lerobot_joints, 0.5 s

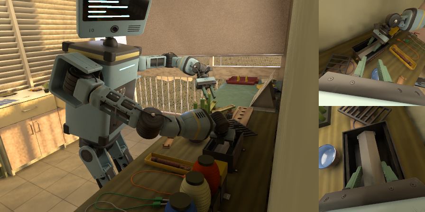R joints 73 5 -67 49 -99 56 -47, 594 43 75, 13 58 -80, 97 -22 0, 54. L joints 98 65 -92 108 -70 38 -33, 509 216 268, 36 -68 -64, -89 -46 -1, 32. Torso joints 493. Base. Camera 591 -940 609, -30 90 -32, 95 30 -6
{"right_j1.pos": 72.8, "right_j2.pos": 5.0, "right_j3.pos": -67.2, "right_j4.pos": 49.0, "right_j5.pos": -99.3, "right_j6.pos": 55.9, "right_j7.pos": -46.7, "right_grip.pos": 49, "left_j1.pos": 97.9, "left_j2.pos": 65.4, "left_j3.pos": -92.2, "left_j4.pos": 107.8, "left_j5.pos": -69.9, "left_j6.pos": 38.0, "left_j7.pos": -33.4, "left_grip.pos": 29, "t1.pos": 492.6, "forward.pos": 0.0, "left.pos": 0.0, "turn_left.pos": 0.0}

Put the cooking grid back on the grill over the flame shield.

{"right_j1.pos": 75.8, "right_j2.pos": 7.7, "right_j3.pos": -67.6, "right_j4.pos": 56.0, "right_j5.pos": -100.0, "right_j6.pos": 59.4, "right_j7.pos": -40.4, "right_grip.pos": 59, "left_j1.pos": 99.9, "left_j2.pos": 65.2, "left_j3.pos": -97.1, "left_j4.pos": 109.2, "left_j5.pos": -90.1, "left_j6.pos": 30.8, "left_j7.pos": -6.9, "left_grip.pos": 29, "t1.pos": 492.6, "forward.pos": -0.1, "left.pos": 0.2, "turn_left.pos": 0.0}
